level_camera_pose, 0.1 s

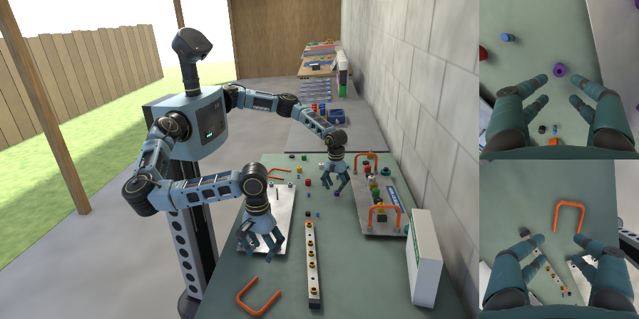R -9 575 630, 0 100 0, -82 0 57, 41, tips 19 -28 131, 19 29 131, -19 28 131, -19 -28 131. L 331 709 1127, 0 100 0, 81 0 -59, 32, tips 19 24 131, 19 -24 131, -19 -25 131, -19 24 131. Base. Camera 1607, -5 43 90, 99 12 0
R498644407500600500418500557041t500500500i500500500m500500500r500500500 L583677532500600500581500441032t500500500i500500500m500500500r500500500 B500500500

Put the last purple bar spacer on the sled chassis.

Ri500499500 L583684532500600500581500441032m500501500
